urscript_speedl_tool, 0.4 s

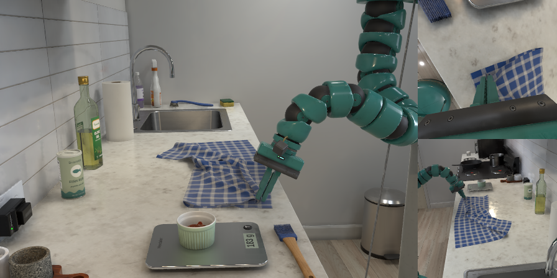R 121 389 958, -42 91 -9, -91 -40 13, 3. Camera 1327, -1 25 97, 100 2 0

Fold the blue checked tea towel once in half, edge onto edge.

speedl(in_tool([0.002, 0.001, -0.002, 0.00, 0.00, 0.00]), a=5)
rq_move(212)
